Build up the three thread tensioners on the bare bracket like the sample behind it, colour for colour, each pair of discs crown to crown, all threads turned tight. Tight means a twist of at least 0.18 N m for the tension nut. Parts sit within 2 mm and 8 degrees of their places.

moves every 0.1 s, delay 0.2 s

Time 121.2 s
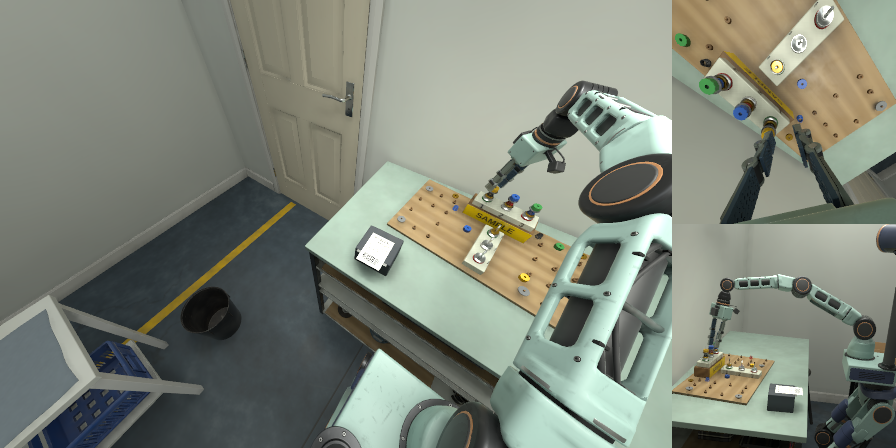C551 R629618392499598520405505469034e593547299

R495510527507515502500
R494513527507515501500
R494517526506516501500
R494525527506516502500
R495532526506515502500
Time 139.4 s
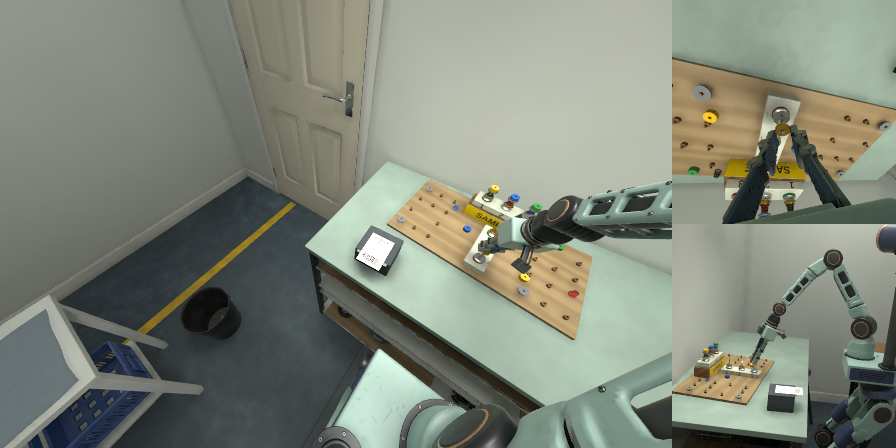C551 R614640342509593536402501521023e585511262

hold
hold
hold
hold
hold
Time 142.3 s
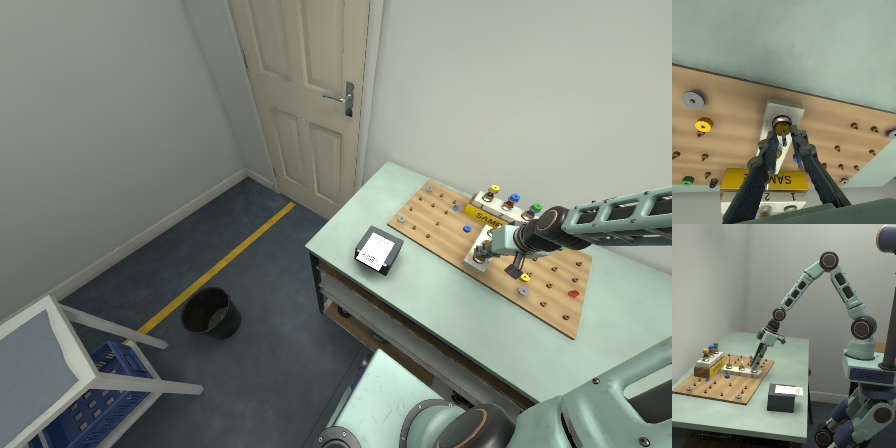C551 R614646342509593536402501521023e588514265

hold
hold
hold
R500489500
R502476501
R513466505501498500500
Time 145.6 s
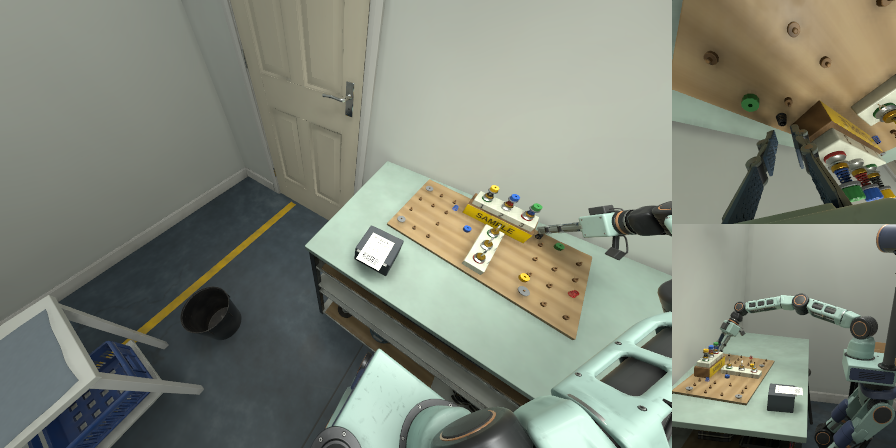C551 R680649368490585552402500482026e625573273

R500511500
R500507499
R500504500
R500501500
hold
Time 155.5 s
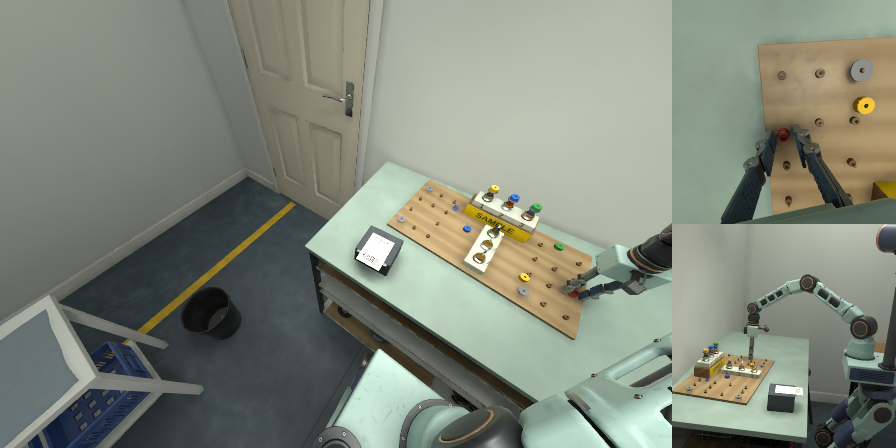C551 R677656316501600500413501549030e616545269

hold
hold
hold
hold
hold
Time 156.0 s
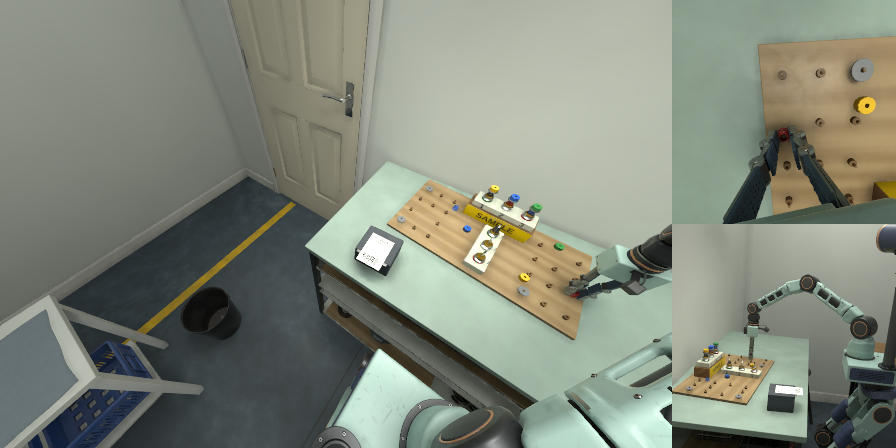C551 R677656316501600500413501549019e616545269

R496490503500499500500
R490479508500497500500
R478474517500492500500
R467474525500488501500
R462478529500486501500e483481505
R460481531500485500500e484484506
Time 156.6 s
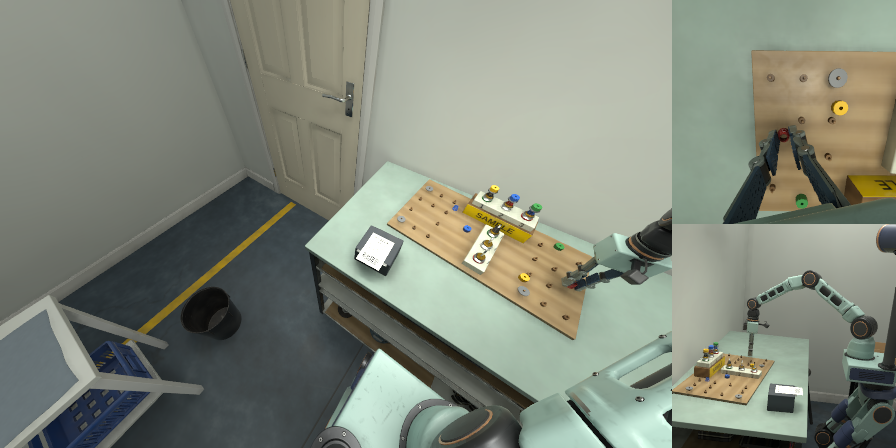C551 R670648321501600500409501541019e612539269

R459484531500485500500
R458486532500485501500
R458489532500485501500
R459490532500485501500
R458491531500485501500
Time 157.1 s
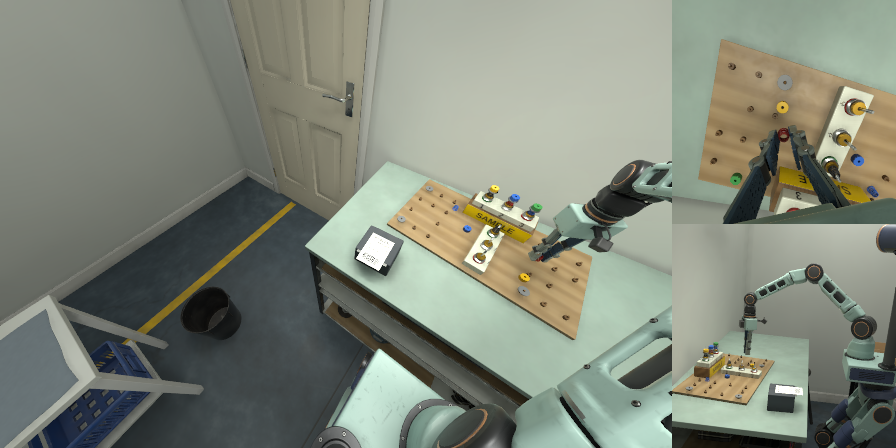C551 R647638338501600500401501513019e603530273

R460493530500486501500
R468498524500489500500
R477502518501492500500
R488503509501496501500
R497503503
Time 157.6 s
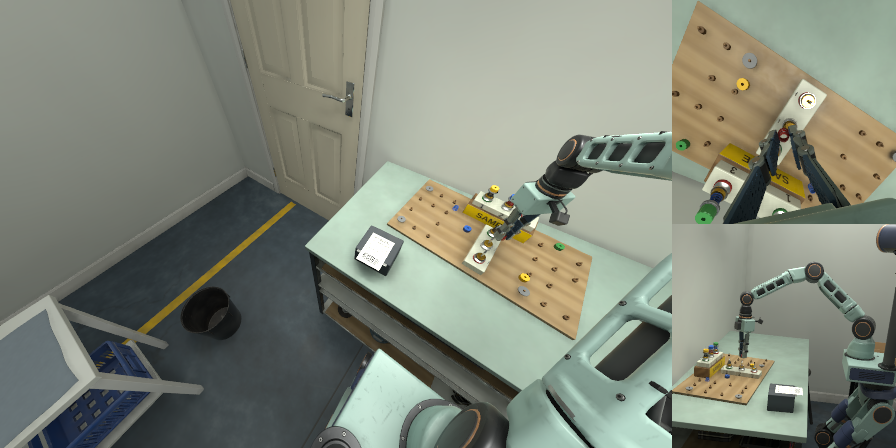C551 R627635353500600500401500488019e595528280

hold
R500501500500500500500
hold
hold
hold
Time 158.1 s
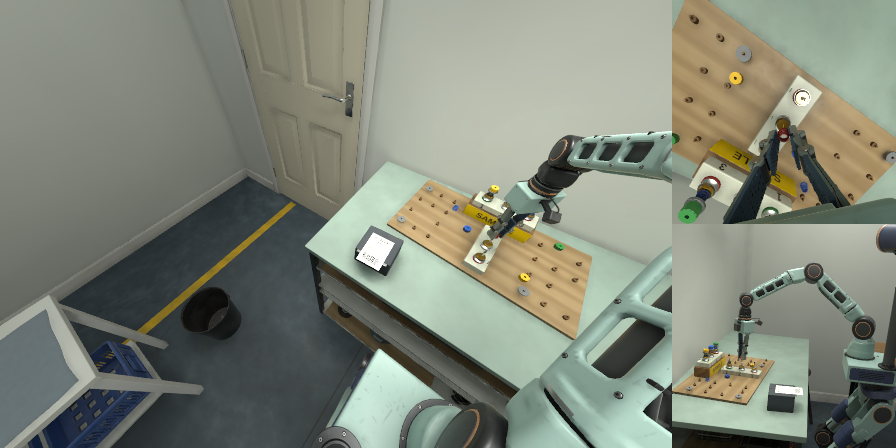C551 R625636355499600500401500486019e595529282

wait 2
R501501500500500499500
R501502499
R500503500
R500505500
R500506500
R500506500
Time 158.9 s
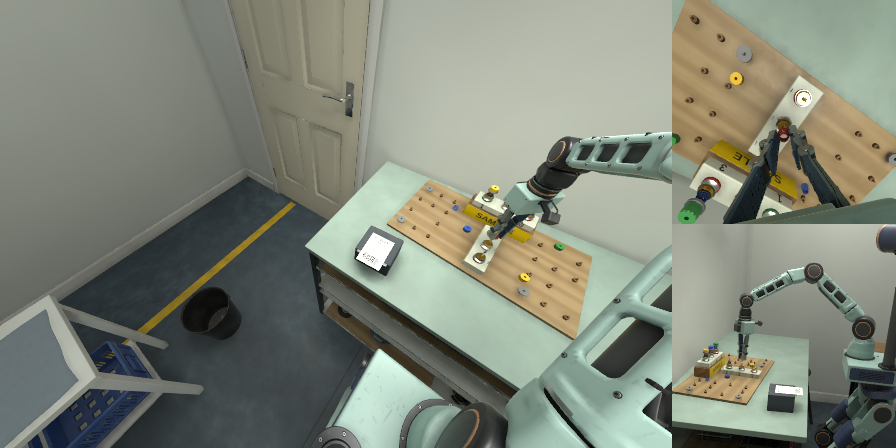C551 R625637355500600500401501486019e595529282

R500506500
R500506500
R500505500
R500505500
R500507500
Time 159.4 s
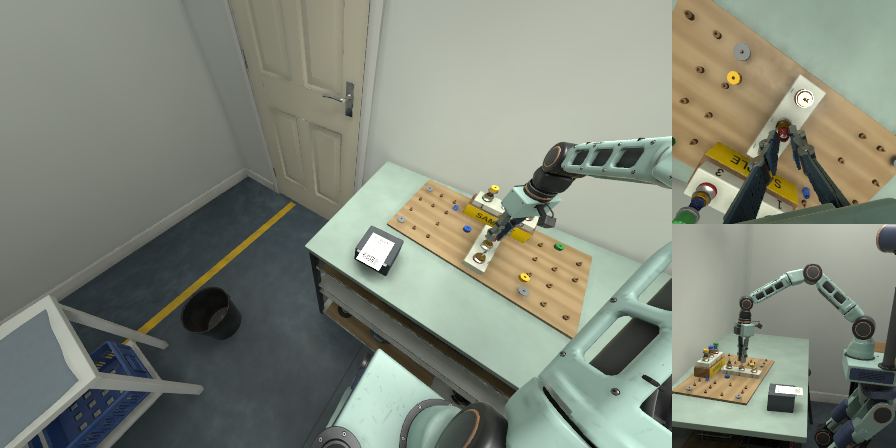C551 R625640355500600500401500486019e595530283

R500500500
R500500500
hold
hold
hold
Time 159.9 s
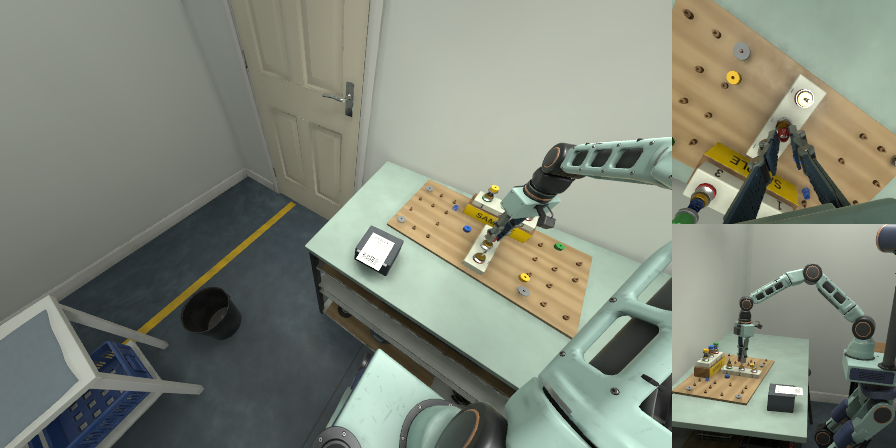C551 R625641354500600500401500486019e595530283

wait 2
R500501501
hold
R499501500
R499500499
R500500499
R501500500
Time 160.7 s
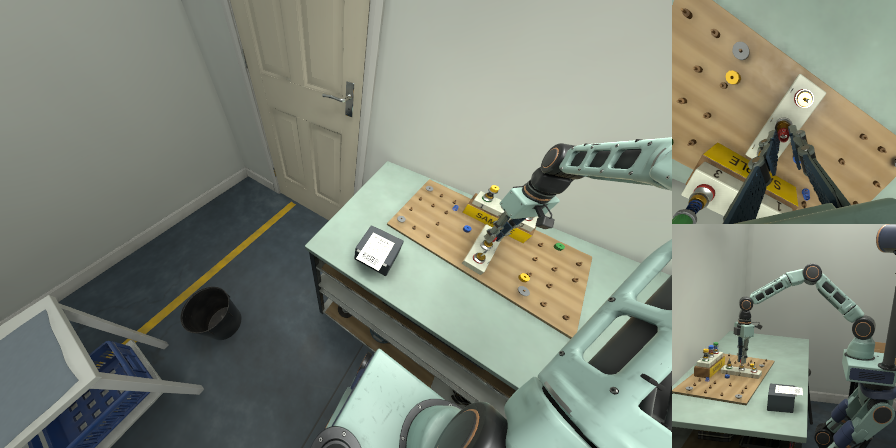C551 R625641355500600500401500486019e595531283

R501500500
hold
R500502500
R500505500
R500506500
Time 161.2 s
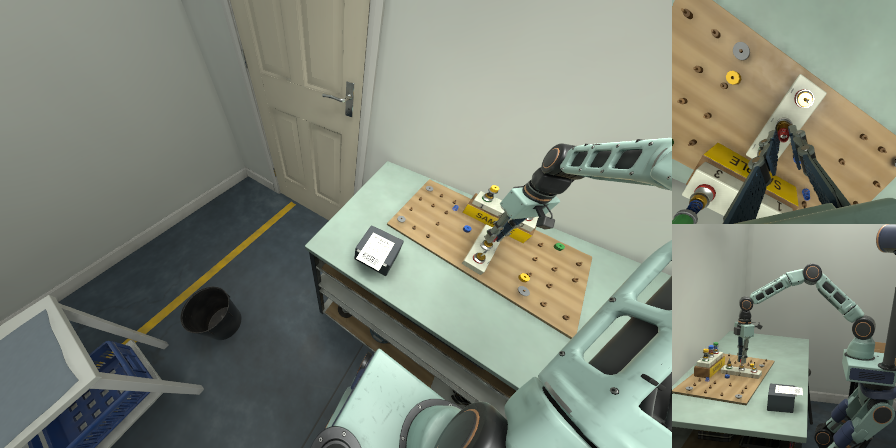C551 R625641355500600500401500486019e595531283

R500506500
R500506500
R500506500
R500505499
R500503499
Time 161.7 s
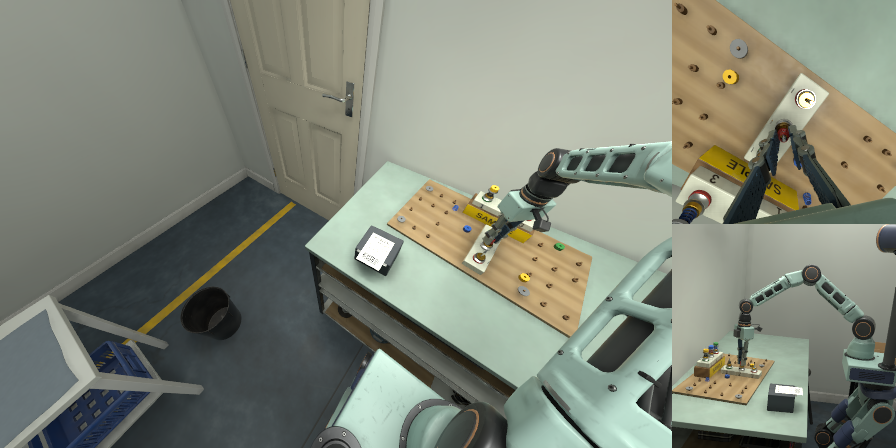C551 R625644355500600500401500486019e596532284

R500501500
hold
hold
R500500500500500500511
hold
hold
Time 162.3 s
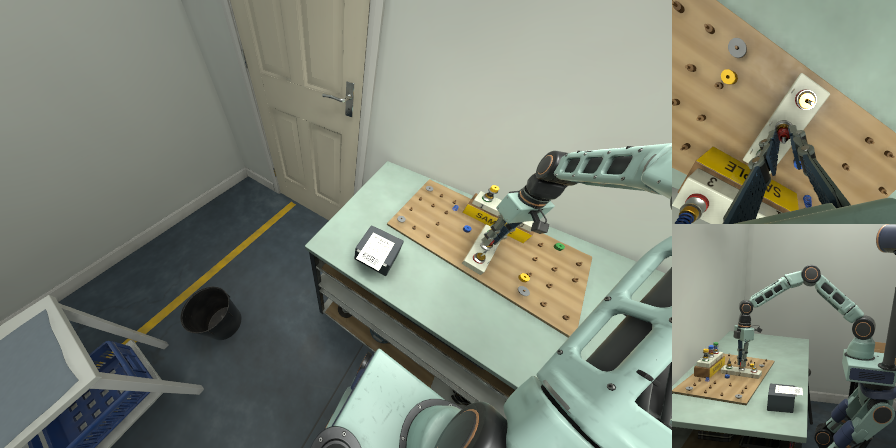C551 R625645355500600500401500486019e596532284

hold
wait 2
R500489501
R500479502500502499500
R499480507502508498500
R497488513503514497496
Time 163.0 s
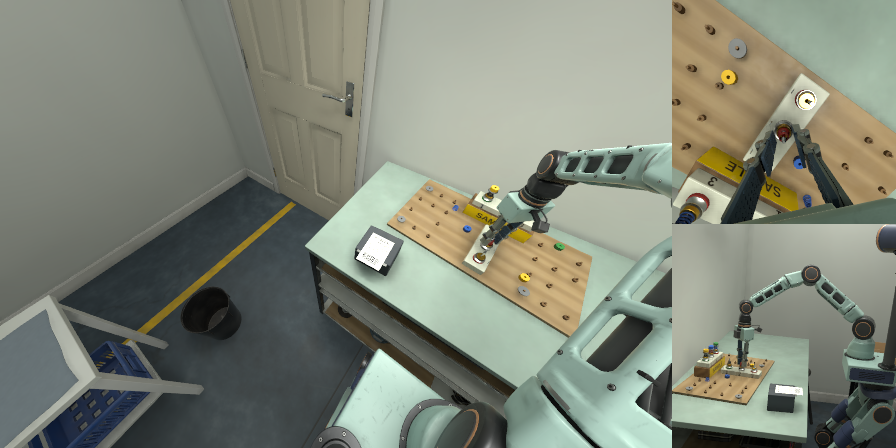C551 R625644355500600500401500486030e596532284

R497494516504517496500
R497496517504517495500
R497497516504517495500
R497498517505517496500
R497499516505516496500
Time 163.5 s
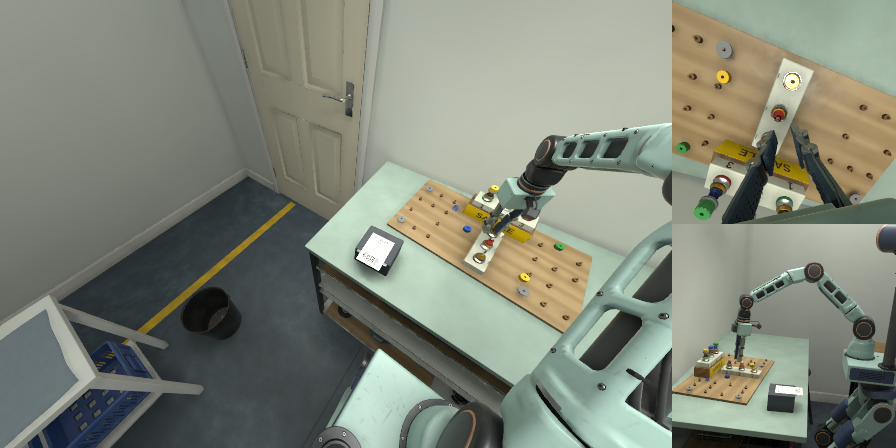C551 R624637361508600505401507511026e589528286

R497499516504516495500
R497500516504517495500
R497501516505517496500
R498501516505516496500
R497500516504516495500
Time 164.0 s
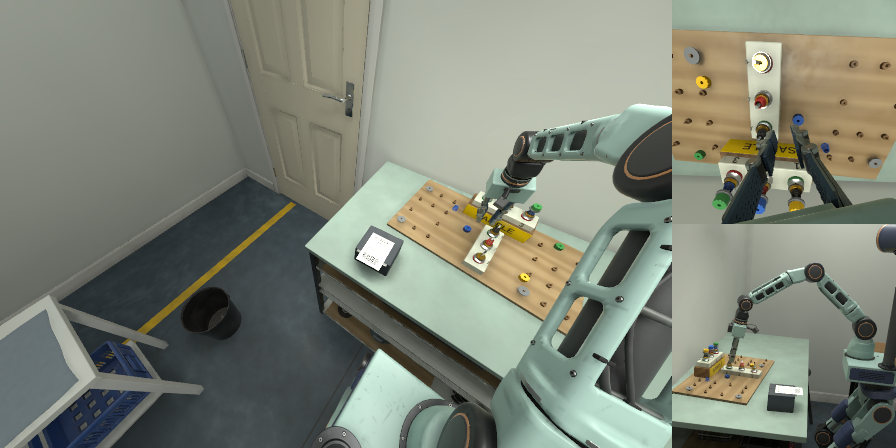C551 R622636370518598510410513543026e581528291

R496501516504517495500
R497502516504517496500
R498502515505516496500
R497502515505517495500
R497502515504517495500
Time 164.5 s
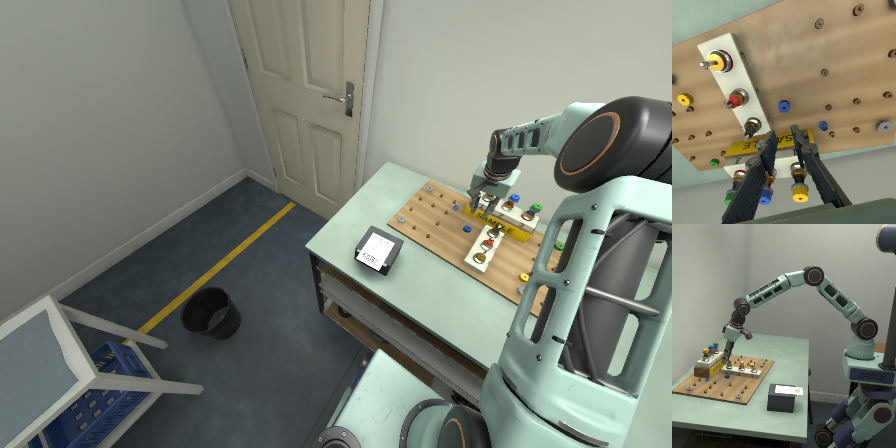C551 R620637379529595510430514570026e572531299

R497504516504516496500
R497504516505516496500
R497504516505517495500
R497504516504517495500
R497506515504516496500
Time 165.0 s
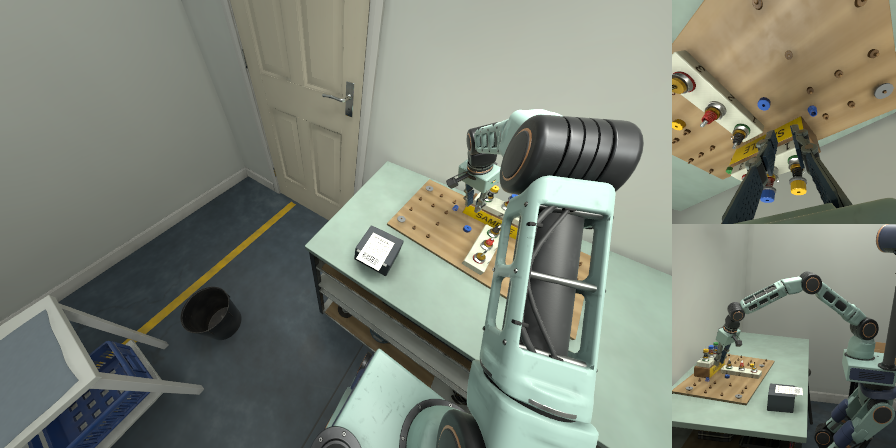C551 R619638388540591508457511589026e564538308

R497506515505516496500
R497507516505517495500
R497510516504517495500
R497513515504515496500
R498515511504512497500
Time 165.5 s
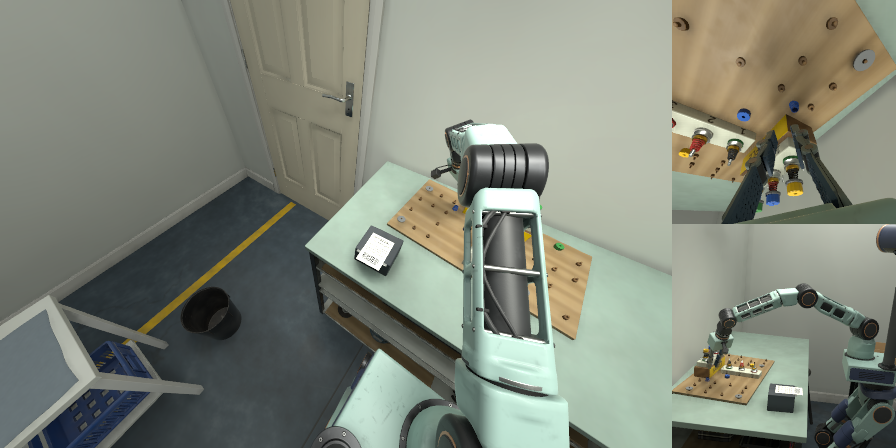C551 R617641397549587501489505599026e558553317

R499515507503508497500
R500512504501504498500
R500507502
hold
hold
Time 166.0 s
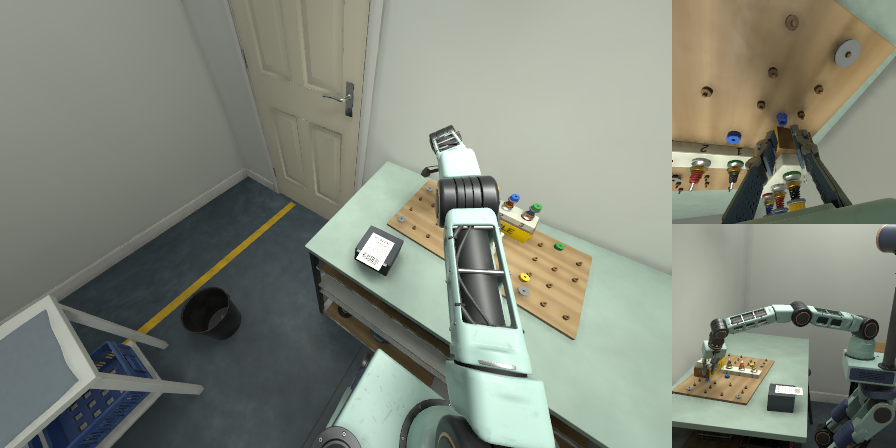C551 R616648402553585495509501600026e557572322

hold
hold
hold
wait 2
R500507500500501500500
R500514500
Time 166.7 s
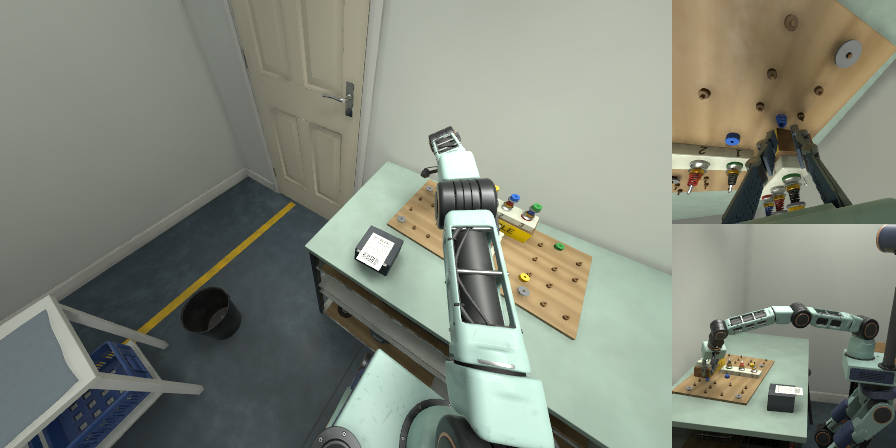C551 R616649402553585495509500600026e557573322

R501515500
R501510500
R500506500
R500503500
R500501501
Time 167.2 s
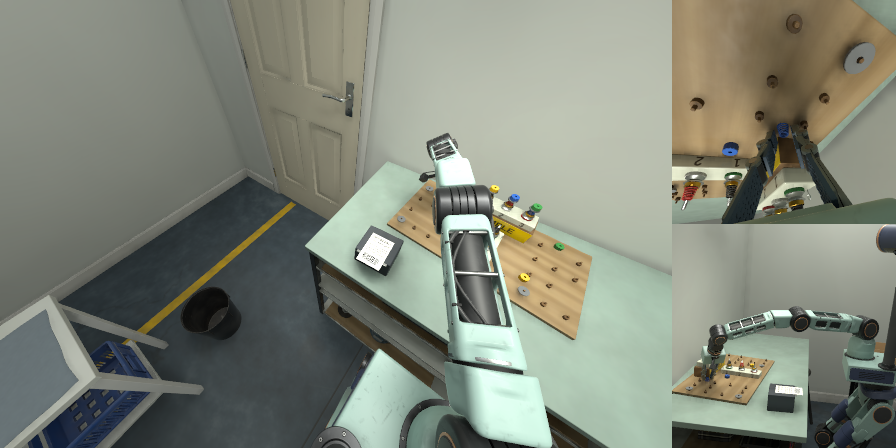C551 R616655402553584494510501600026e558577323

hold
hold
R500500500500500500488
hold
hold
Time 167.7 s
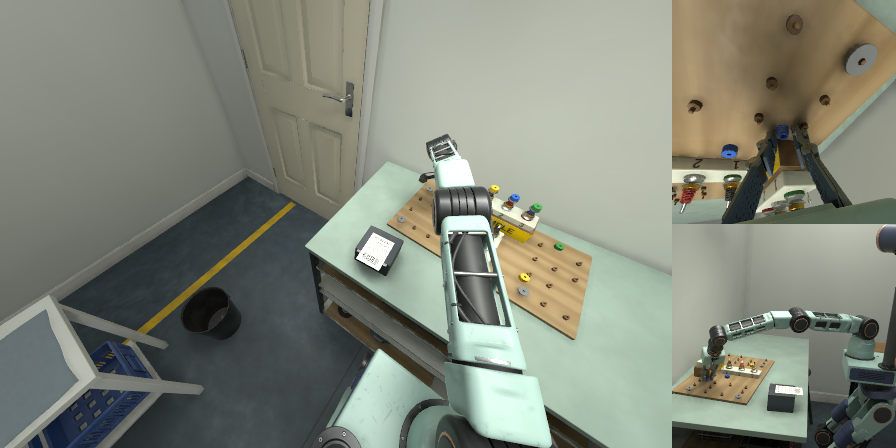C551 R616655402553584494510500600026e558578323

hold
hold
hold
R500490499
R500479497
R499470487
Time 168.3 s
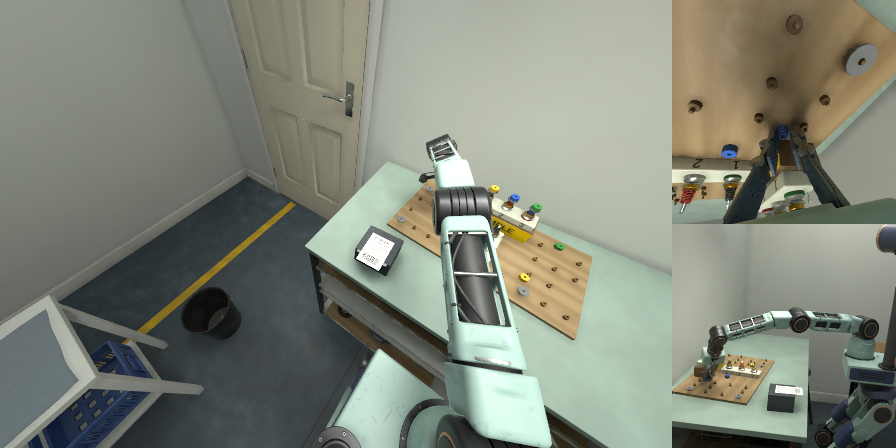C551 R616655402553584494510501600019e558578323

R499468476
R498469466e488436481
R497476460e490442477
R497483457
R497486455499501500500
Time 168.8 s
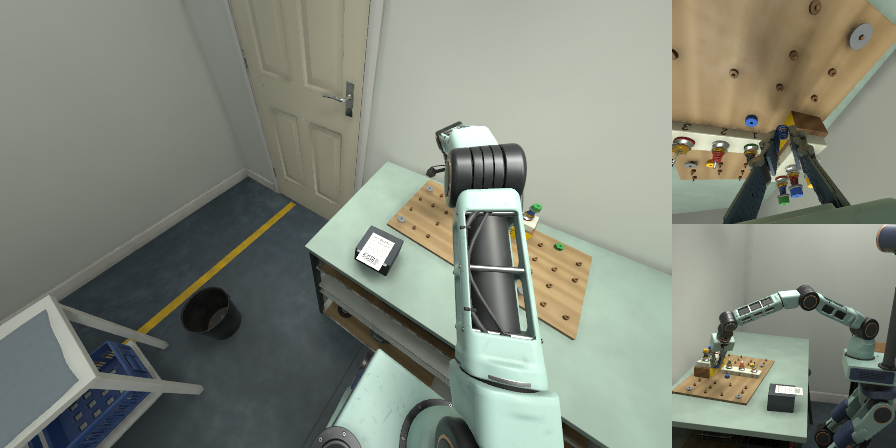C551 R616639390553584496509499600019e553553317

R498489454
R498491454
R498493454
R497495453
R498498453
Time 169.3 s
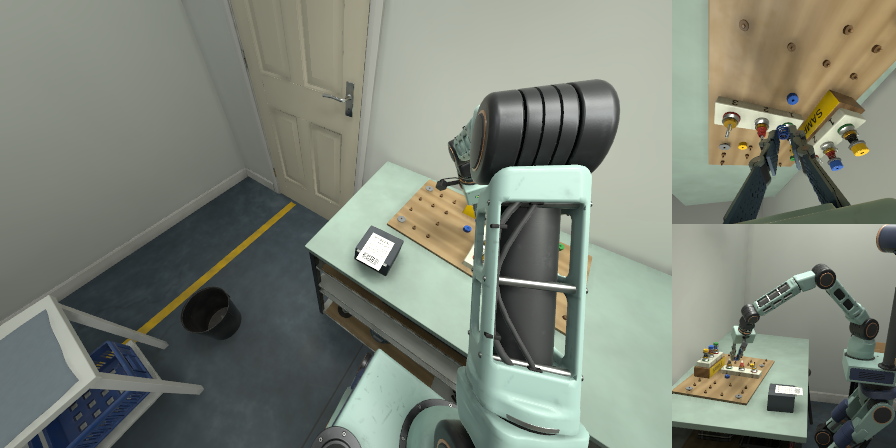C551 R614633365553585496509499600019e548528303

R498502457
R499506467
R499509479
R499508490
R500504497
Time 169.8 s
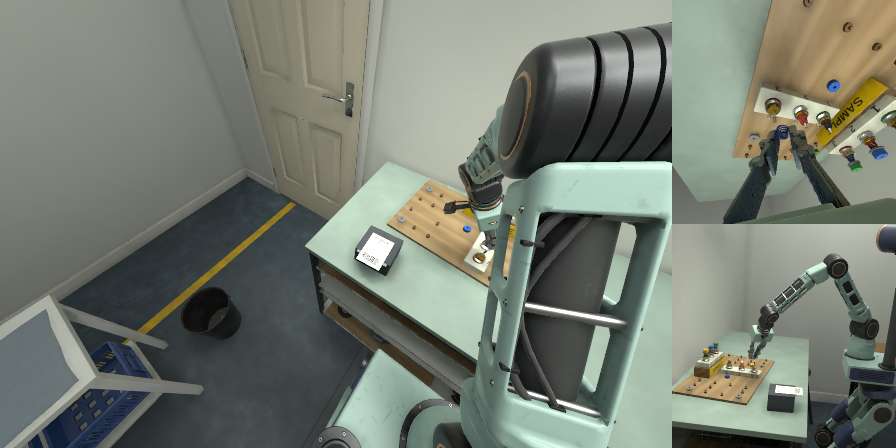C551 R614634344553585495509500600019e544517291

hold
hold
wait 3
R500501500
hold
R500500500
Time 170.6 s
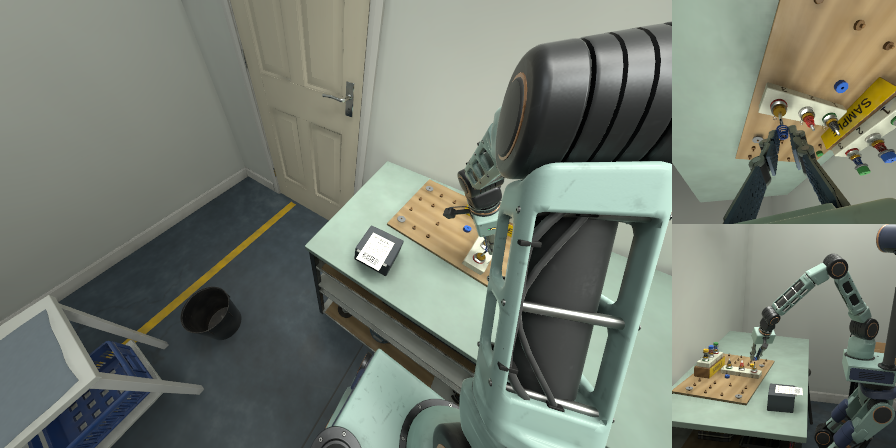C551 R613635342553585495510500600019e544517291

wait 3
R500502500
R499503500500501500500
R499505500
R500506501
R500506500
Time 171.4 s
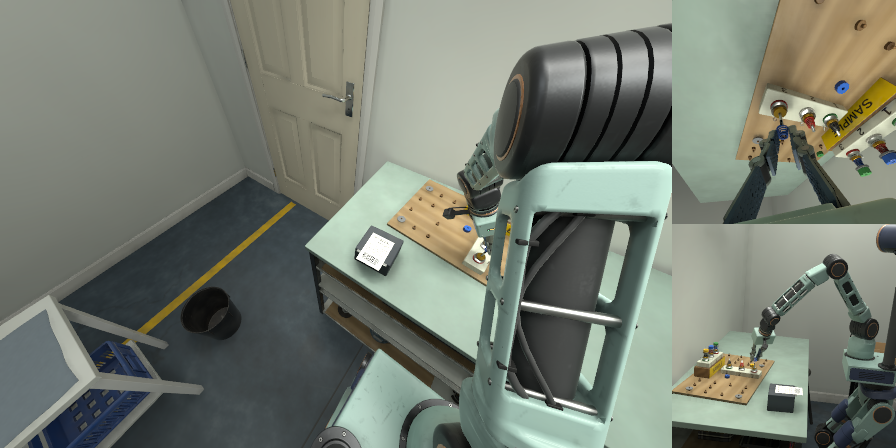C551 R613636342553585494510500599019e543517292

R500505500
R500505500
R500506500
R500506500
R500505499
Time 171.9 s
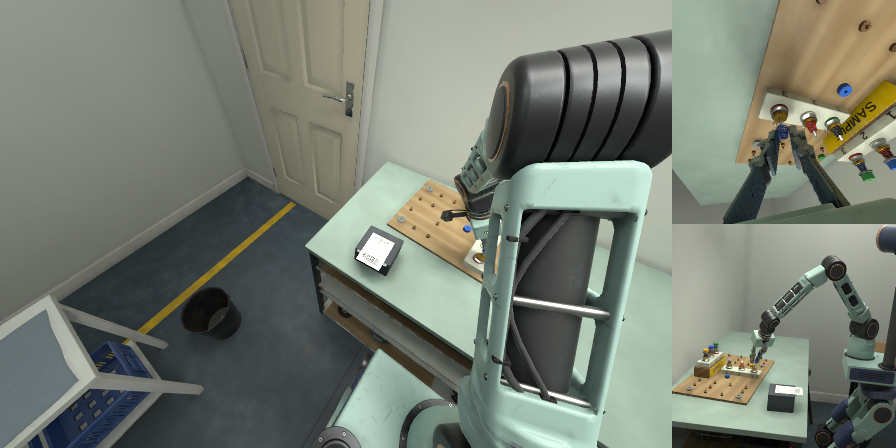C551 R613639342553585494511500599019e543519294

R500508500
R500500500
hold
hold
hold
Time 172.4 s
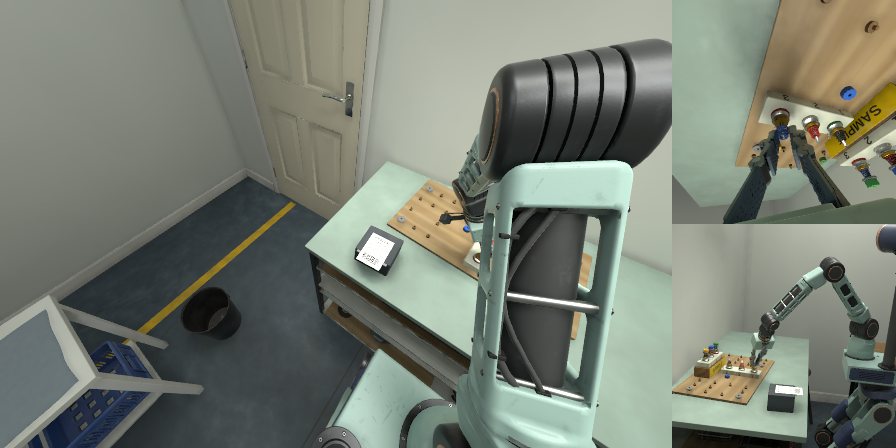C551 R613641342553585494511501599019e543520295

hold
hold
hold
R501501499
hold
R500501500
